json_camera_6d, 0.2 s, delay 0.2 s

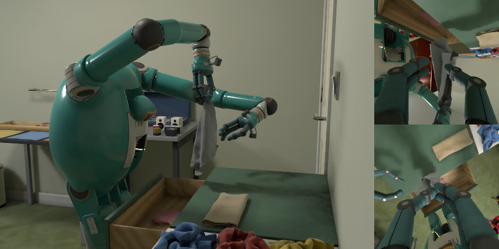R 65 -91 1460, 8 99 -11, -66 -2 -75, 0, tips 0 -9 146, 12 3 148, -12 4 146. L 152 46 1587, -76 51 -40, 54 15 -83, 30, tips 0 24 146, 12 -23 147, -12 -23 147. Base. Camera 1299, -1 -98 -17
{"right": {"position": [0.065, -0.091, 1.460], "rotation": [0.745, -0.132, -0.654, -0.662, -0.024, -0.749], "gripper": 0.000, "thumb": [0.000, -0.009, 0.146], "index": [0.012, 0.003, 0.148], "middle": [-0.012, 0.004, 0.146]}, "left": {"position": [0.152, 0.046, 1.587], "rotation": [0.363, 0.848, 0.387, 0.538, 0.148, -0.830], "gripper": 0.030, "thumb": [0.000, 0.024, 0.146], "index": [0.012, -0.023, 0.147], "middle": [-0.012, -0.023, 0.147]}, "base": [0.000, 0.000, 0.000]}

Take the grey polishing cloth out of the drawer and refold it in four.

{"right": {"position": [0.064, -0.091, 1.461], "rotation": [0.774, -0.138, -0.618, -0.626, -0.019, -0.780], "gripper": 0.000, "thumb": [0.000, 0.005, 0.139], "index": [0.012, -0.010, 0.142], "middle": [-0.012, -0.005, 0.142]}, "left": {"position": [0.149, 0.044, 1.581], "rotation": [0.367, 0.854, 0.369, 0.504, 0.151, -0.850], "gripper": 0.030, "thumb": [0.000, 0.024, 0.146], "index": [0.012, -0.023, 0.147], "middle": [-0.012, -0.023, 0.147]}, "base": [0.000, 0.000, 0.000]}
